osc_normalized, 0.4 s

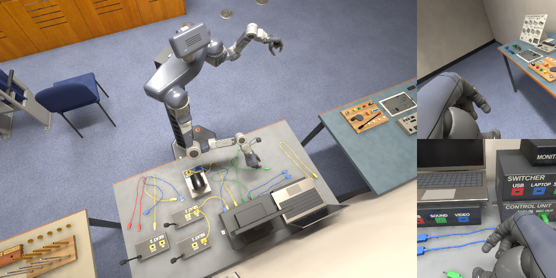R 624 -151 138, 52 30 -80, 51 -86 1, 12, tips 15 27 124, 15 66 125, 6 43 75, -10 40 66, -21 39 59. L 413 472 474, 47 2 -88, -61 -72 -34, 14, tips 15 -27 124, 15 -67 125, 6 -43 74, -10 -40 66, -22 -39 60. Base. Camera 535 -709 1477, -20 38 -90, 88 47 0

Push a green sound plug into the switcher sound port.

[0.168, 0.111, -0.440, 0.015, -0.003, -0.003, 0.74, 0.000, 0.000, 0.000, 0.000, 0.000, 0.000, 0.000, 0.000, 0.000, 0.000, 0.000, 0.000, 0.000, 0.000, 0.000, 0.000, 0.000, 0.000, 0.000, 0.000, 0.000, 0.71, 0.000, 0.000, 0.000, 0.000, 0.000, 0.000, 0.000, 0.000, 0.000, 0.000, 0.000, 0.000, 0.000, 0.000, 0.000, 0.000, 0.000, 0.000]
